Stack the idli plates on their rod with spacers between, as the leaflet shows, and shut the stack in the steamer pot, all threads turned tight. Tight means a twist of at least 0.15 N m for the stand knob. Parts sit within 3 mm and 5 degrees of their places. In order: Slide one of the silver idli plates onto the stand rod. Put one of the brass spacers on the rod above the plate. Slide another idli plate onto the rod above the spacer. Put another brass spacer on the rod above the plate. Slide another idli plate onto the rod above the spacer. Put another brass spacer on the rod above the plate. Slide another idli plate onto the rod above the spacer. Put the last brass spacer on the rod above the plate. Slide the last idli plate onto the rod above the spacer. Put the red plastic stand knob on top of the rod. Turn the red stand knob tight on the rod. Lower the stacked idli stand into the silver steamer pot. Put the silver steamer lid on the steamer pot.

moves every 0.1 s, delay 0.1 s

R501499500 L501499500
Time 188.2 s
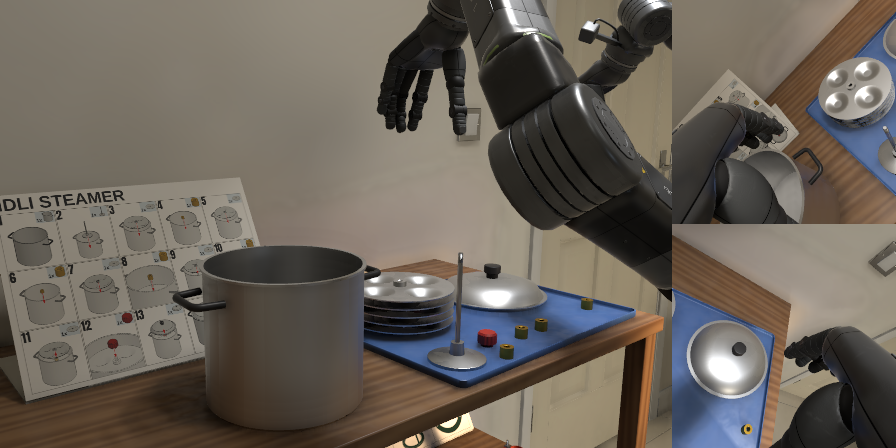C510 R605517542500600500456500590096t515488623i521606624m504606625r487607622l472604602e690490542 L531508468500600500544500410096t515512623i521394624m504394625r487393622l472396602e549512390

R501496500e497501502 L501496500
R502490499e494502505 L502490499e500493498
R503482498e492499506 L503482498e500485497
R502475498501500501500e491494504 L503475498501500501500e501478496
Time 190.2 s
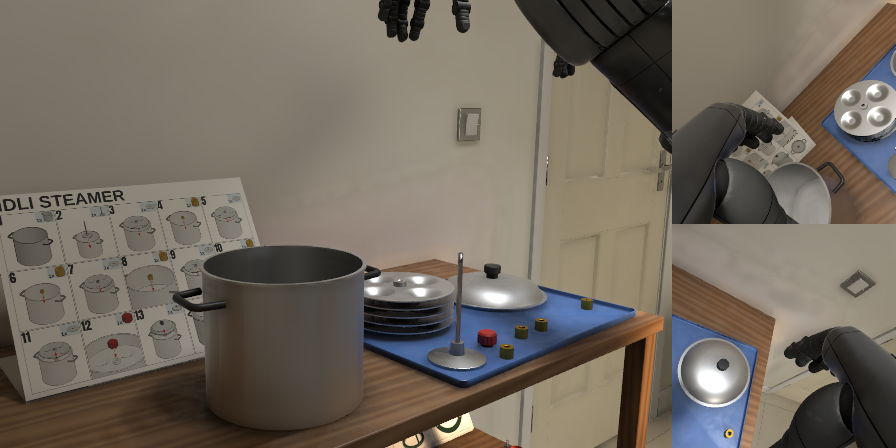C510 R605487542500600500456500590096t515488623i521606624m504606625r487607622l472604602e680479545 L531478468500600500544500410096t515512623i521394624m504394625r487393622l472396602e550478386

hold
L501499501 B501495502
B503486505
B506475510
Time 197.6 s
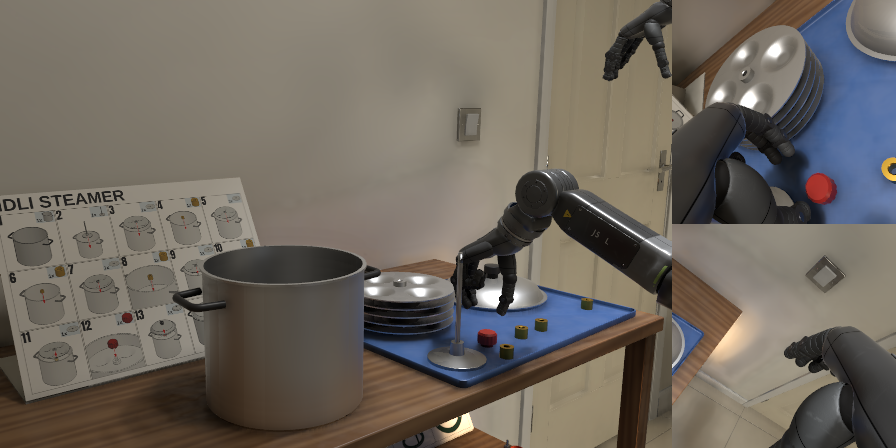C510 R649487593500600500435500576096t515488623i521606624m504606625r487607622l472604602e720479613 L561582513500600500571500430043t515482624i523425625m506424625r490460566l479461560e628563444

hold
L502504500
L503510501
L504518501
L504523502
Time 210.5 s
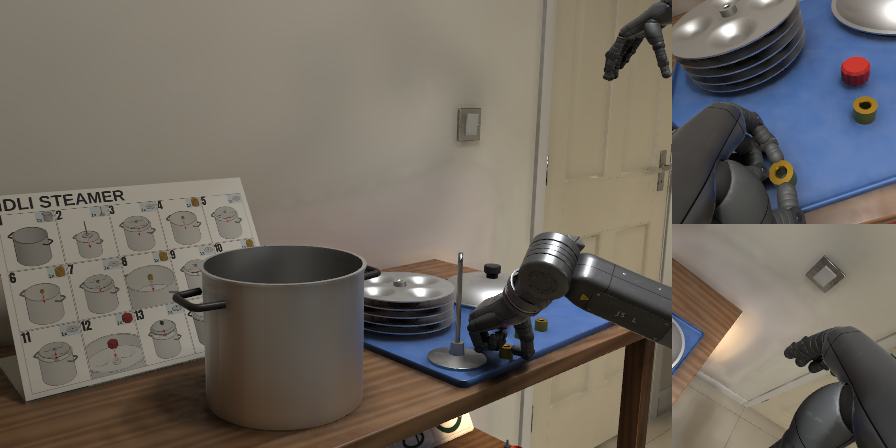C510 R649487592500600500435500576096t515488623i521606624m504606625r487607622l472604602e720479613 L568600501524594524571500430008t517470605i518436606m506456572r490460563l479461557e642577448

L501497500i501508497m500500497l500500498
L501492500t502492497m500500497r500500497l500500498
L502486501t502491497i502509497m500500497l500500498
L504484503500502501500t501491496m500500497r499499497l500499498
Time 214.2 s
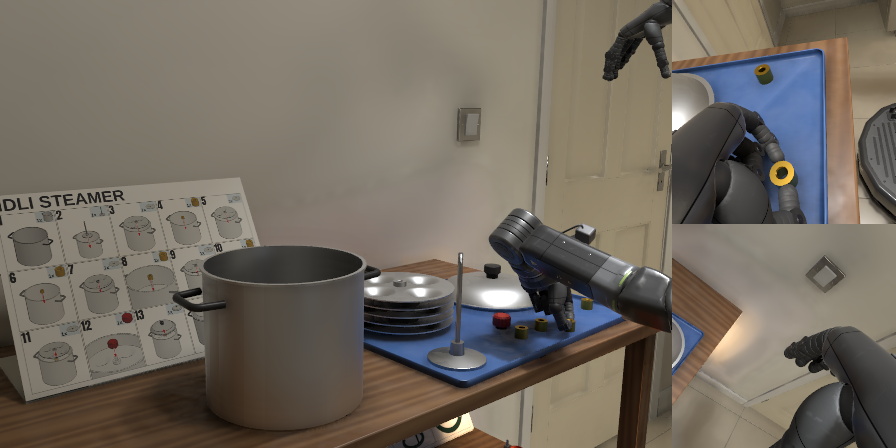C510 R648487593500600500435500576096t515488623i521606624m504606625r487607622l472604602e720479613 L603600533531594485458500409012t517472606i518434608m506455563r490457556l478459551e624569463

Li499498500m500501505r500500503l500501501
L498496501t499504500i499496500m500502507r500501504l501502505
L494492503m500501507r500502507l500501504
L488483506m500500506r500501504e488489507
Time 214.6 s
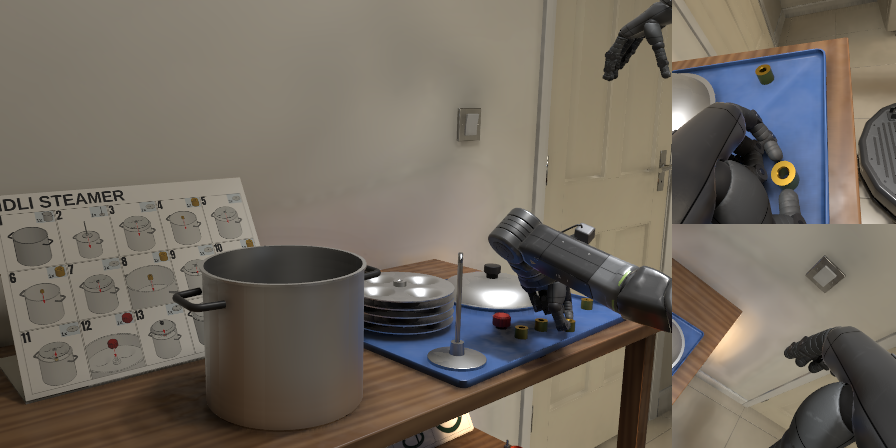C510 R649487593500600500435500576096t515488623i521606624m504606625r487607622l472604602e720479613 L602599534531594486458500409017t516476606i517430608m506457569r490458559l478460554e624569463

L484473508500499500500r500499503l500500502e481480507
L483460506500497500500m500499503r500500502e480476505
L488449501500495500500r500500502e480471496
L493441498500494500500m500500501l500500502e483471492
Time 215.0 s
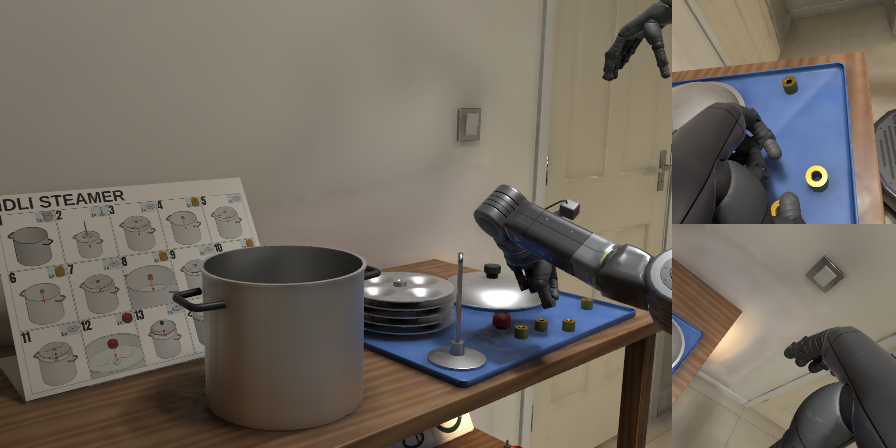C510 R648487593500600500435500576096t515488623i521606624m504606625r487607622l472604602e720479613 L596588536532594486461500408020t516477606i517429608m506456574r490459564l478460557e617563466

L496438496500493500500r500500502e483468489
L496437496500492500500r500501501e485468491
L496438496500492500500r500501501l501500501e486468494
L496438496500493500500e487466495
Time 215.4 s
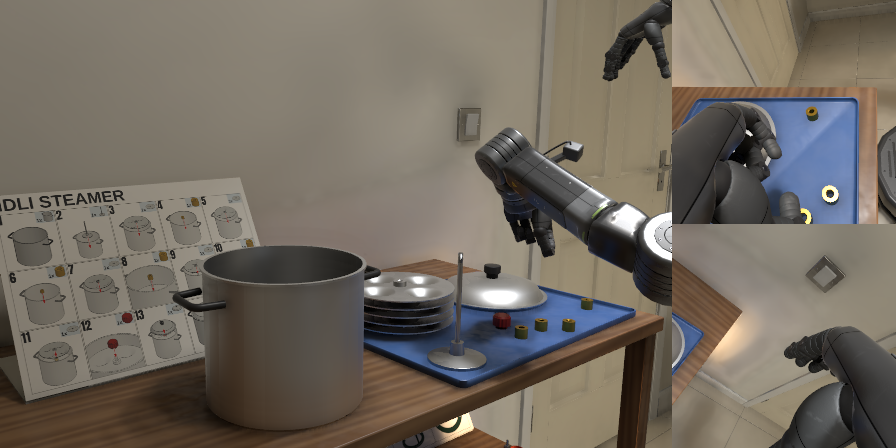C510 R649487593500600500435500576096t515488623i521606624m504606625r487607622l472604602e720479613 L594564535532594489470500405020t516477606i517429608m506457574r490459566l478460559e611551462

L496439496500493500500l501501501e488467497
L493440493500492500500e489465497
L487443489500491499500e491464496
L478448483500491499500e493465496
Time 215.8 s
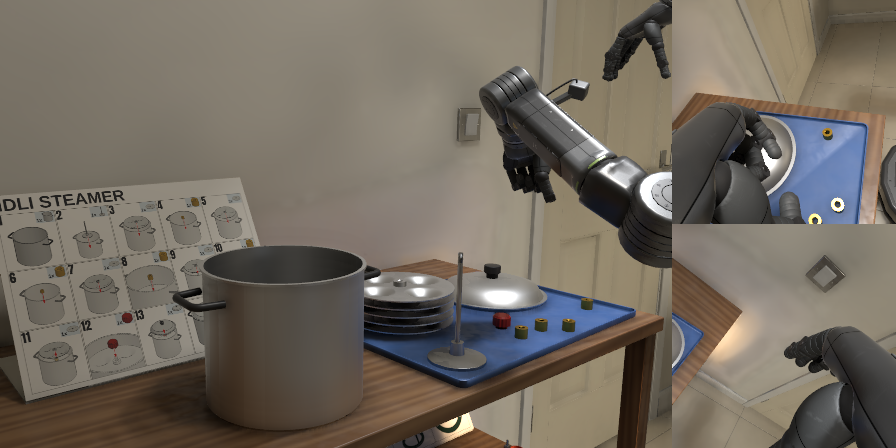C510 R648487593500600500435500576096t515488623i521606624m504606625r487607622l472604602e720479613 L591541533533594492480499402020t516477606i517429608m506457574r490460566l479461560e606538461

L469458476500491500500e495469496
L460470471500491500500e497475497
L455483467500491500500e498479497
L452492465500492500500e499481499
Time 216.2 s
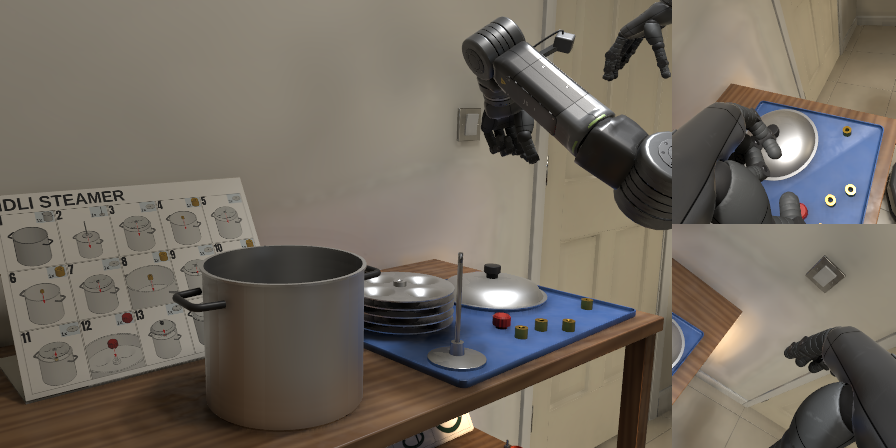C510 R648487593500600500435500576096t515488623i521606624m504606625r487607622l472604602e720479613 L577526523535594497492500400020t516477606i517429608m506457574r490460566l479461560e604525459

L452497465500493501500
L452503465500492501500
L454511466500492501500
L459523469499492501500
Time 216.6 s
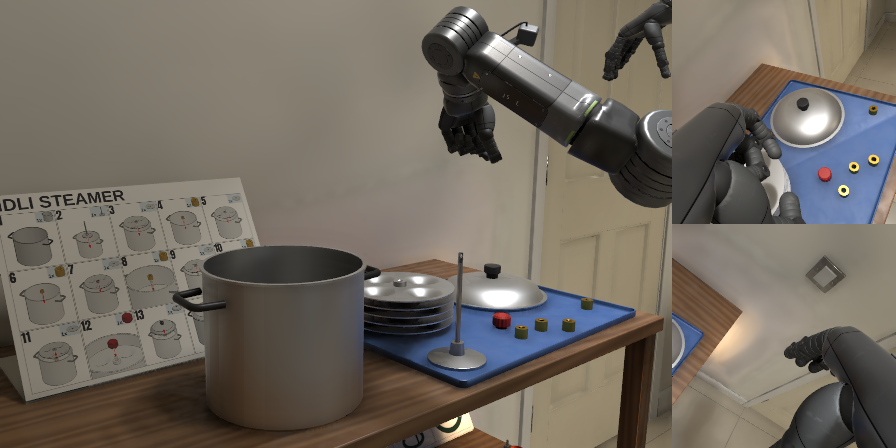C510 R648487593500600500435500576096t515488623i521606624m504606625r487607622l472604602e720479613 L558526509535594502503501400020t516477606i517429608m506457574r490460566l479461560e602518461

L465535474499491501500
L474547480499491501500
L483554487499492502500
L490559491499492502500
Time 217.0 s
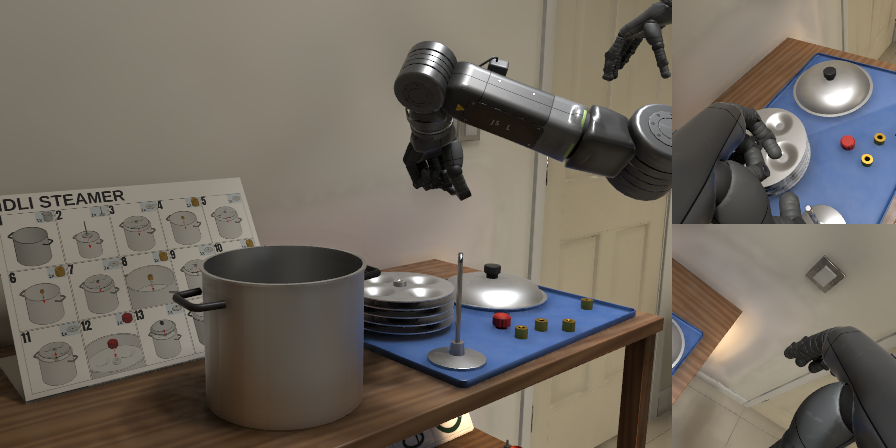C510 R648487593500600500435500576096t515488623i521606624m504606625r487607622l472604602e720479613 L545540499535593506515500401020t516477606i517429608m506457574r490460566l479461560e601516464

L494559494499492501500
L496559496500493501500
L497559497500493501500
L497558496500493501500
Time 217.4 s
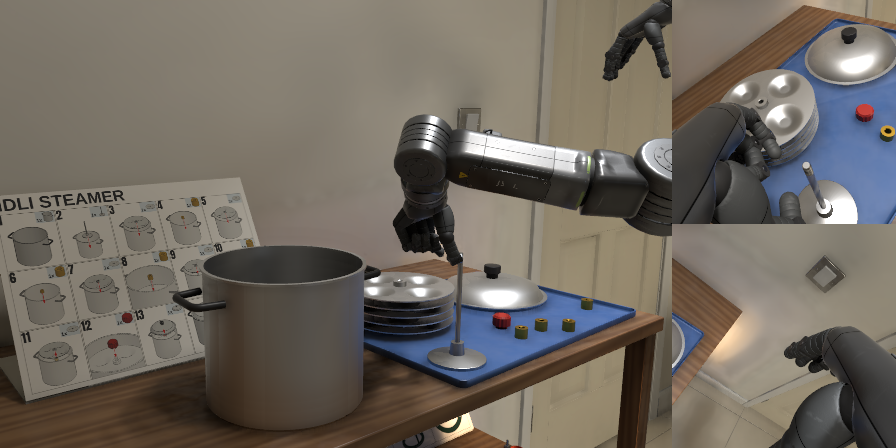C510 R648487593500600500435500576096t515488623i521606624m504606625r487607622l472604602e720479613 L542564497533594508525500403020t516477606i517429608m506457574r490460566l479461560e604527459

L497553496500493500500
L497543497500494500500
L499531498500496501500
L500517499500498501500
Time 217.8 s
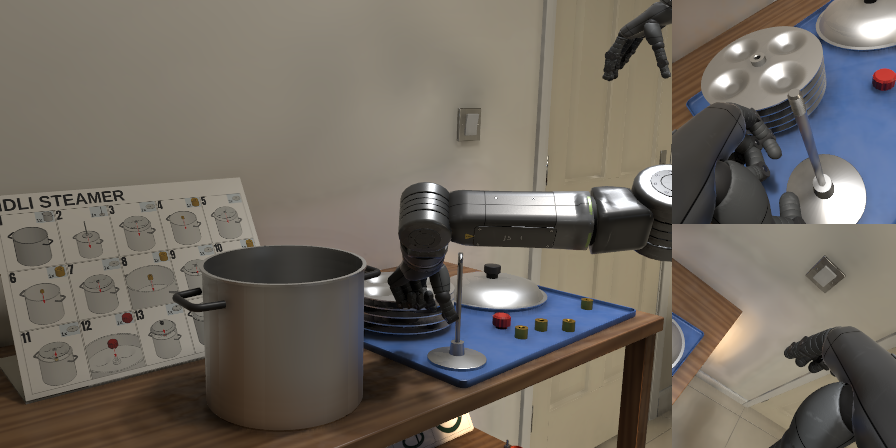C510 R648487593500600500435500576096t515488623i521606624m504606625r487607622l472604602e720479613 L540584496533594511533500406020t516477606i517429608m506457574r490460566l479461560e606535459

hold
hold
hold
hold
hold
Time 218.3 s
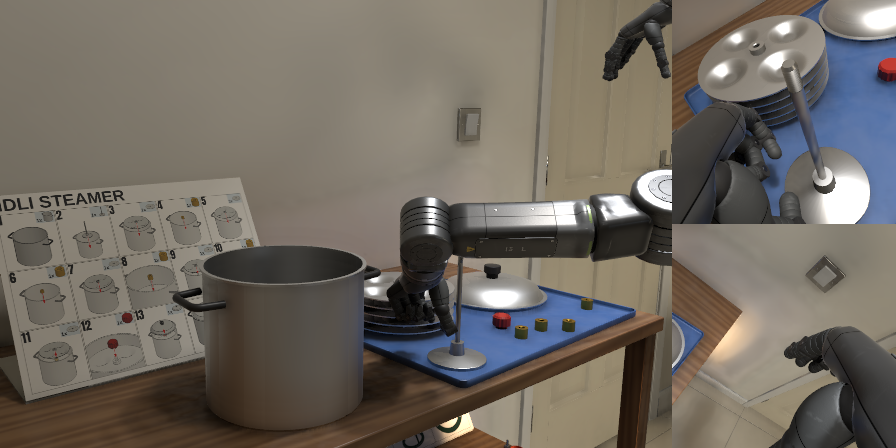C510 R648487593500600500435500576096t515488623i521606624m504606625r487607622l472604602e720479613 L540587496532594512534500406020t516477606i517429608m506457574r490460566l479461560e606536460

L503498499
hold
hold
hold
L506501502
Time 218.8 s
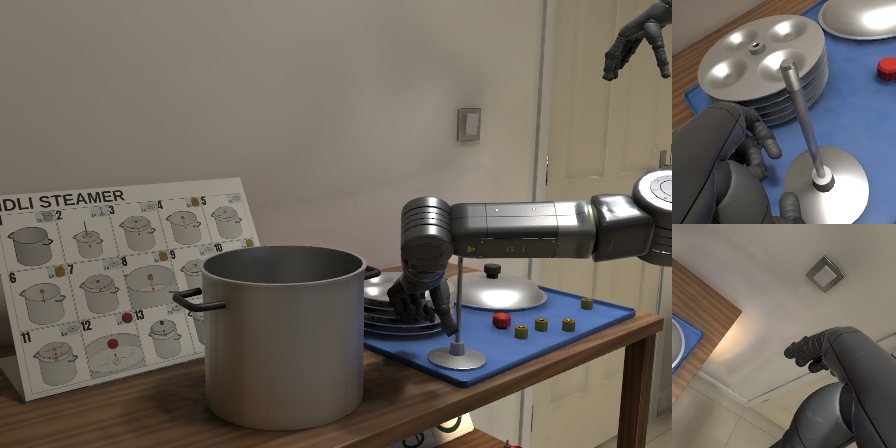C510 R648487593500600500435500576096t515488623i521606624m504606625r487607622l472604602e720479613 L540587495532594512534500406020t516477606i517429608m506457574r490460566l479461560e606536459

L510505503
L516511504e510506479
L520515505e511505475
L519518505
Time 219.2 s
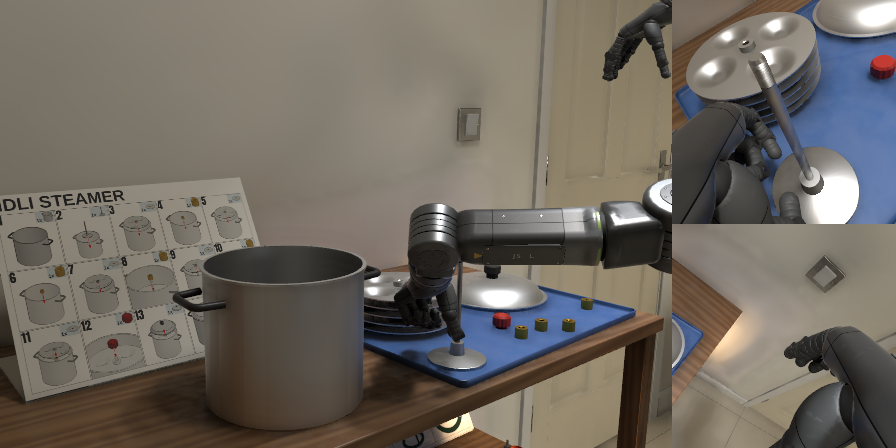C510 R648487593500600500435500576096t515488623i521606624m504606625r487607622l472604602e720479613 L544591497532594511534500406020t516477606i517429608m506457574r490460566l479461560e608538455

L513516504
L506513502
L503511501
hold
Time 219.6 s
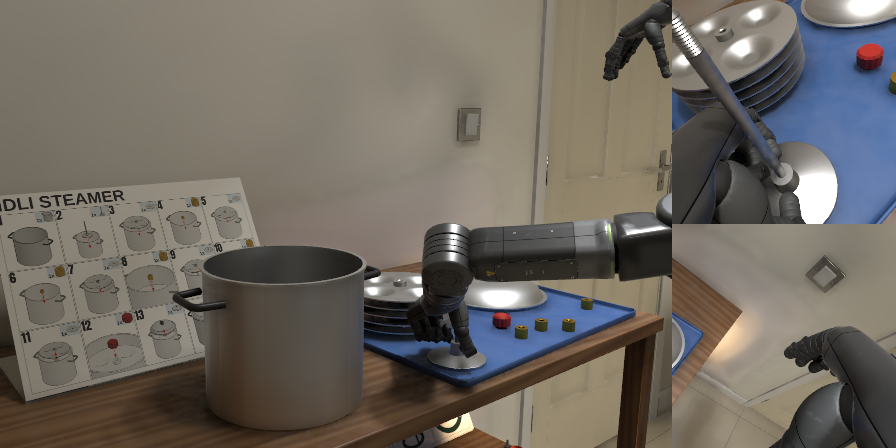C510 R649487593500600500435500576096t515488623i521606624m504606625r487607622l472604602e720479613 L548597498532594512534500406020t516477606i517429608m506457574r490460566l479461560e611540449

hold
hold
L502499500t501495500i501505500
hold
Li501505500
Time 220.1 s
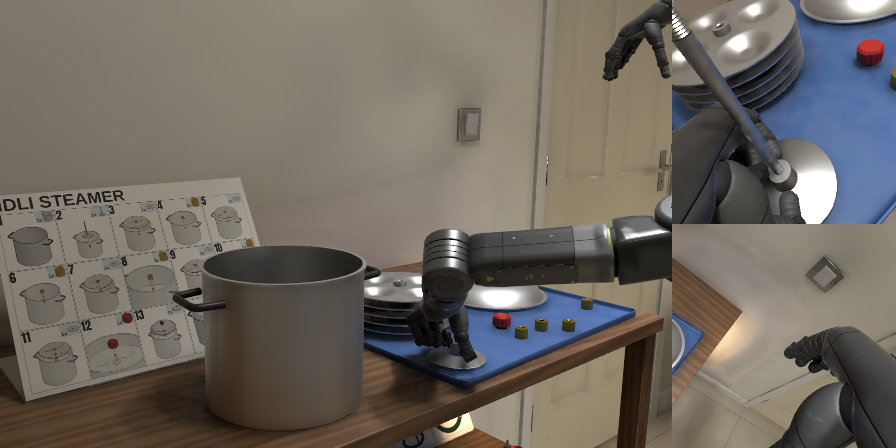C510 R649487593500600500435500576096t515488623i521606624m504606625r487607622l472604602e720479613 L548599498532594512534500406016t517475606i517432608m506457574r490460566l479461560e611541450

Li500505500
Lt500499500i500505500
Lt500498500i500505500
Lt500497500i500500499
Lt500497499i501504498
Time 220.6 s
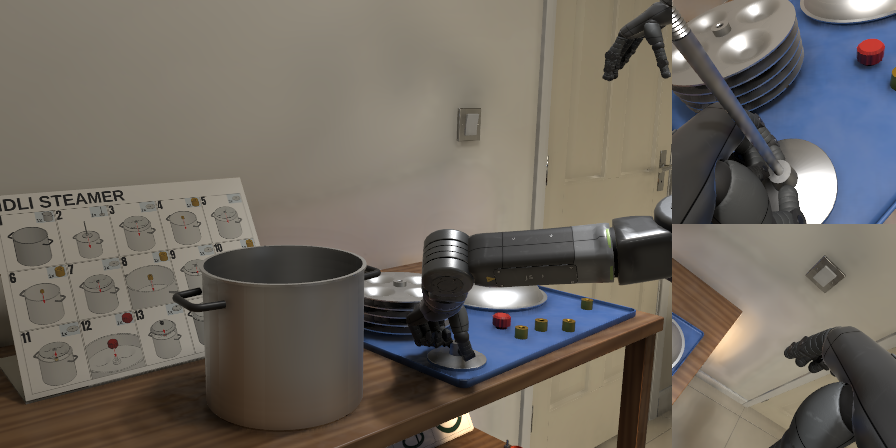C510 R648487593500600500435500576096t515488623i521606624m504606625r487607622l472604602e720479613 L548599498532594512534500406010t517471607i518437608m506457574r490460566l479461560e611541450

Lt501489495i502513493m500500497r500500498l500500498
Lt502481490i504520488r500500497
Lt503478488i505522486m500500497r500500497l501500497
Lt503477488i505523486m500500497r500500497
L502496500m500500497r500500497l501499497
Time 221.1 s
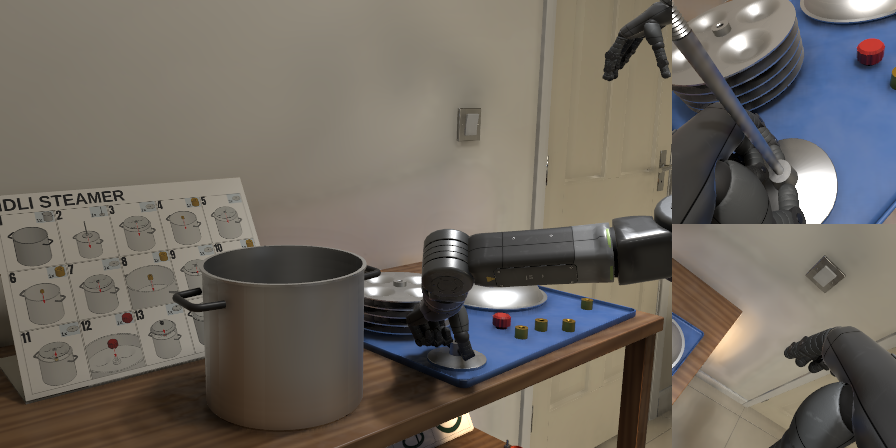C510 R648487593500600500435500576096t515488623i521606624m504606625r487607622l472604602e720479613 L548599498532594512534500406009t517471607i518437608m506457571r490460563l479461557e611541450

L502491500t503477487i505523485m500500497r500500497
L501486499m500500497r500500497l500500498
L500481498m500500497r500500497l500500498
L499484494500497500500
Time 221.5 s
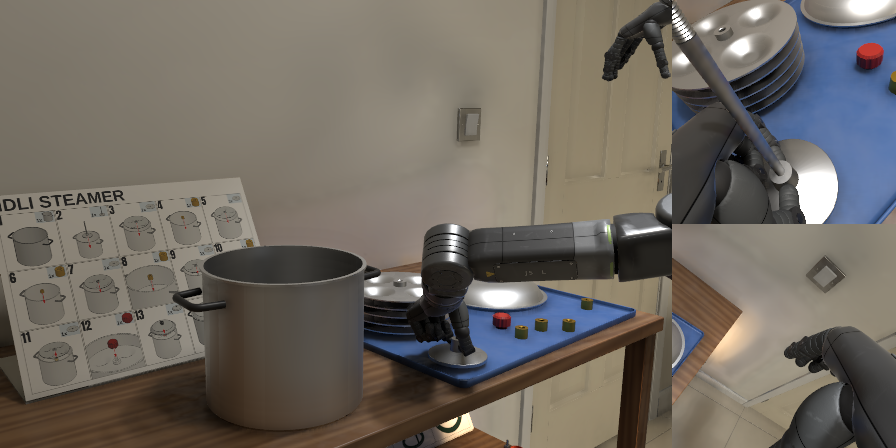C510 R648487593500600500435500576096t515488623i521606624m504606625r487607622l472604602e720479613 L547596498532594511534500406009t517471608i518438609m507456567r490460560l479461554e611540449

L498490488500494500500m500500497r500499498l500499498
L497498486500493500500
L497503488501495501500
L499506493500497500500m500499499r499499499l500499499
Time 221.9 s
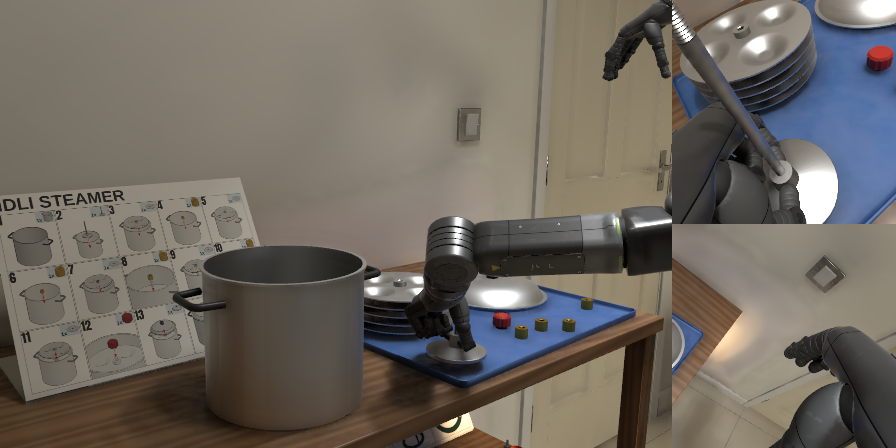C510 R649487593500600500435500576096t515488623i521606624m504606625r487607622l472604602e721479613 L546594494532594514541499409009t518471608i518438609m507456564r491459557l479460552e612538446

L500507496500498500500
L501506499
L501505499t502477485m500499500r500498499
L502503500
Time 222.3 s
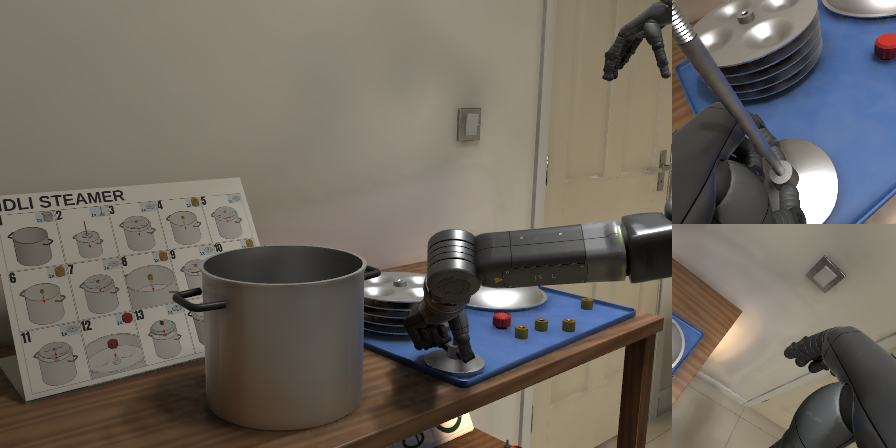C510 R648487593500600500435500576096t515488623i521606624m504606625r487607622l472604602e721479613 L545598492531594515543500410009t518471608i518438609m507455563r490459556l478459551e612539446

L502501500
hold
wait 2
L501497500
hold
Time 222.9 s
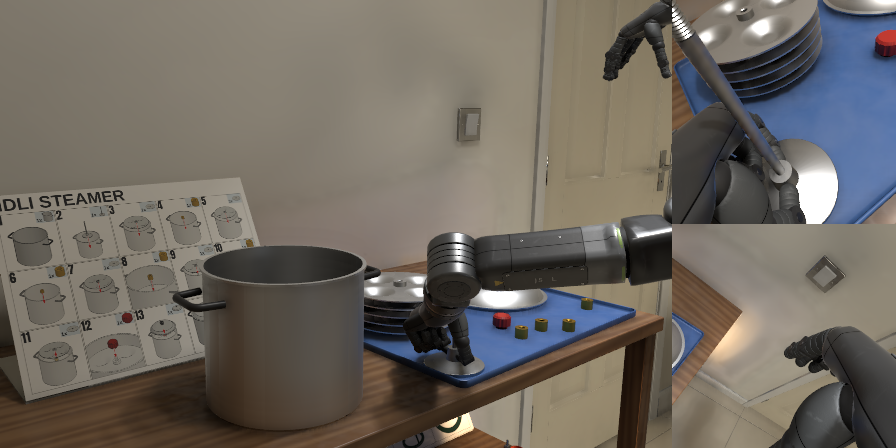C510 R649487593500600500435500576096t515488623i521606624m504606625r487607622l472604602e720479613 L545598492531594515543500410009t518471608i518437609m507455563r490457556l478459551e612540447

hold
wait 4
L502497500
L502498500t501483491i503517490
Lt500495498i501506498
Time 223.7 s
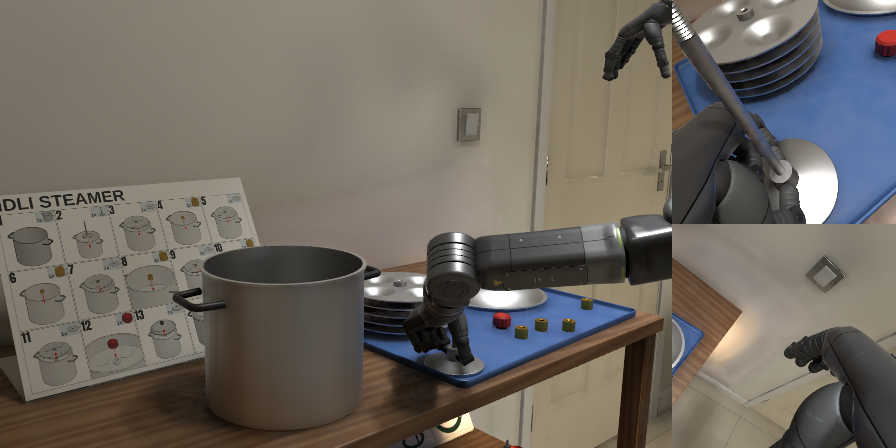C510 R648487593500600500435500576096t515488623i521606624m504606625r487607622l472604602e720479613 L545598492531594515543500410009t518470608i518437609m507455563r490457556l478459551e612540447

Lt500501500i498499500
Lt500502500i495498500
Lt501503500i499497500
Lt500503500i499497499
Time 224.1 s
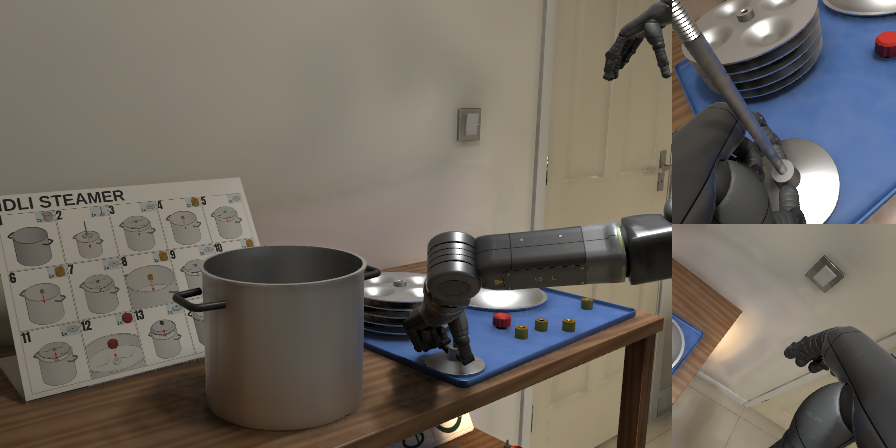C510 R649487593500600500435500576096t515488623i521606624m504606625r487607622l472604602e720479613 L545598492531594515543500410011t517472608i519436610m507455563r490457556l478459551e612540447

Lt500505500i498494499m500501502r500501502l500501501
Lt499502499i498496499m500501506r500502504l500501503
Li499498499r500501503l500501503
Lt500499499m500500506r500501506l501501505
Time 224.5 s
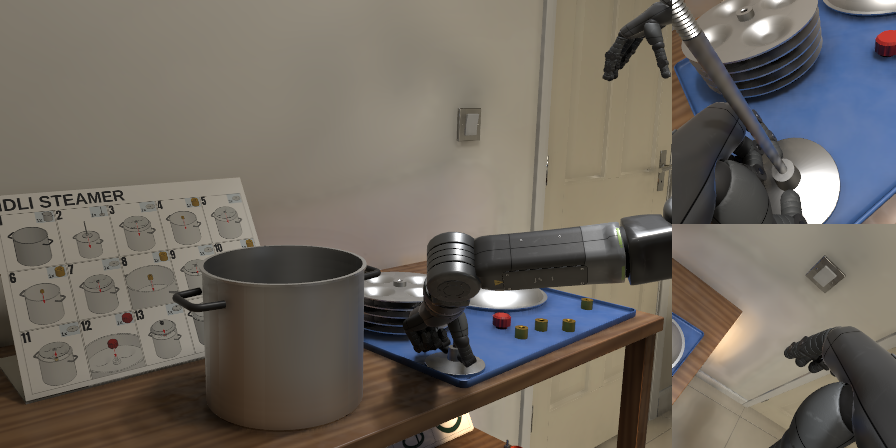C510 R648487593500600500435500576096t515488623i521606624m504606625r487607622l472604602e720479613 L545598492531594515543500410017t517476607i517431609m507456567r490459559l478460553e612540447

Lt500502499i500498499m500500505
L499497499t500502500m500501505r500500504l500500503
L495494497i500498500r500500502l500500502
L489487494r500500502l500500502
